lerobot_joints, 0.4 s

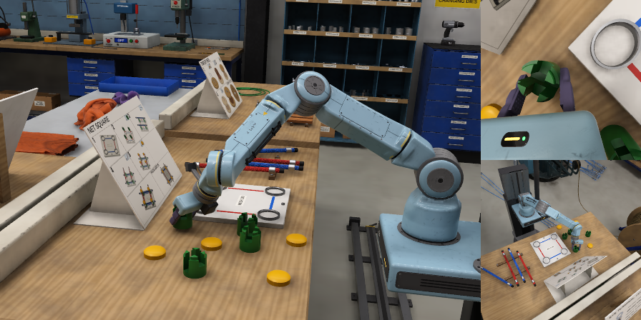R joints 4 58 46 85 113 -75 132, 700 156 35, 48 -34 -81, -57 -82 0, 51. Torso joints 522. Camera 388 1427 616, 14 -94 -31, -99 -16 4
{"j1.pos": 4.1, "j2.pos": 58.3, "j3.pos": 46.4, "j4.pos": 85.5, "j5.pos": 112.9, "j6.pos": -75.3, "j7.pos": 131.9, "grip.pos": 71, "t1.pos": 521.9}

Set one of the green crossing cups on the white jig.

{"j1.pos": 16.2, "j2.pos": 54.2, "j3.pos": 52.9, "j4.pos": 94.2, "j5.pos": 105.6, "j6.pos": -67.4, "j7.pos": 119.4, "grip.pos": 58, "t1.pos": 521.6}
